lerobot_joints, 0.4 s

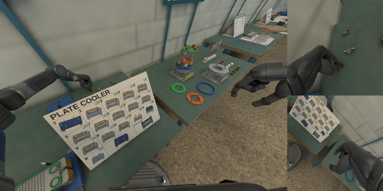R joints 84 99 -43 127 124 -83 -9, 265 -330 313, 0 0 -100, 70 71 0, 25, tips 15 19 124, 15 74 125, 6 43 74, -10 40 66, -22 39 60. L joints 82 49 -90 56 104 -46 -26, 633 380 46, 0 0 -100, -90 44 0, 7, tips 15 -30 125, 16 -60 126, 6 -44 75, -10 -40 67, -22 -39 60. Torso joints 299. Base. Head -3 46. Camera 89 -4 538, 67 -3 -74, -5 -100 0
{"right_j1.pos": 84.4, "right_j2.pos": 99.5, "right_j3.pos": -42.7, "right_j4.pos": 126.7, "right_j5.pos": 123.7, "right_j6.pos": -83.4, "right_j7.pos": -9.1, "right_grip.pos": 26, "right_thumb_x.pos": 15.0, "right_thumb_y.pos": 19.2, "right_thumb_z.pos": 124.1, "right_index_x.pos": 14.9, "right_index_y.pos": 74.2, "right_index_z.pos": 125.4, "right_middle_x.pos": 6.0, "right_middle_y.pos": 43.3, "right_middle_z.pos": 73.6, "right_ring_x.pos": -10.0, "right_ring_y.pos": 40.3, "right_ring_z.pos": 66.1, "right_little_x.pos": -21.5, "right_little_y.pos": 38.6, "right_little_z.pos": 59.6, "left_j1.pos": 82.4, "left_j2.pos": 49.1, "left_j3.pos": -89.8, "left_j4.pos": 56.4, "left_j5.pos": 103.9, "left_j6.pos": -46.0, "left_j7.pos": -25.6, "left_grip.pos": 7, "left_thumb_x.pos": 15.3, "left_thumb_y.pos": -30.3, "left_thumb_z.pos": 124.7, "left_index_x.pos": 15.6, "left_index_y.pos": -60.3, "left_index_z.pos": 126.1, "left_middle_x.pos": 6.1, "left_middle_y.pos": -43.6, "left_middle_z.pos": 74.7, "left_ring_x.pos": -9.8, "left_ring_y.pos": -40.1, "left_ring_z.pos": 66.5, "left_little_x.pos": -21.5, "left_little_y.pos": -38.8, "left_little_z.pos": 59.7, "t1.pos": 299.3, "forward.pos": 0.0, "left.pos": 0.0, "turn_left.pos": 0.0, "pan.pos": -2.7, "tilt.pos": 46.1}

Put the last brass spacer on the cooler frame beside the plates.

{"right_j1.pos": 84.4, "right_j2.pos": 99.5, "right_j3.pos": -42.7, "right_j4.pos": 126.7, "right_j5.pos": 123.8, "right_j6.pos": -83.4, "right_j7.pos": -9.1, "right_grip.pos": 25, "right_thumb_x.pos": 15.1, "right_thumb_y.pos": 19.3, "right_thumb_z.pos": 124.1, "right_index_x.pos": 14.8, "right_index_y.pos": 73.8, "right_index_z.pos": 125.4, "right_middle_x.pos": 6.0, "right_middle_y.pos": 43.5, "right_middle_z.pos": 74.0, "right_ring_x.pos": -10.0, "right_ring_y.pos": 40.3, "right_ring_z.pos": 66.2, "right_little_x.pos": -21.2, "right_little_y.pos": 38.6, "right_little_z.pos": 59.7, "left_j1.pos": 85.2, "left_j2.pos": 51.4, "left_j3.pos": -89.3, "left_j4.pos": 59.7, "left_j5.pos": 102.5, "left_j6.pos": -48.9, "left_j7.pos": -23.3, "left_grip.pos": 0, "left_thumb_x.pos": 16.0, "left_thumb_y.pos": -44.6, "left_thumb_z.pos": 120.1, "left_index_x.pos": 18.1, "left_index_y.pos": -45.4, "left_index_z.pos": 120.6, "left_middle_x.pos": 6.1, "left_middle_y.pos": -43.6, "left_middle_z.pos": 71.7, "left_ring_x.pos": -9.8, "left_ring_y.pos": -40.1, "left_ring_z.pos": 63.5, "left_little_x.pos": -20.5, "left_little_y.pos": -38.8, "left_little_z.pos": 56.7, "t1.pos": 299.3, "forward.pos": 0.0, "left.pos": 0.0, "turn_left.pos": 0.0, "pan.pos": -2.8, "tilt.pos": 46.0}
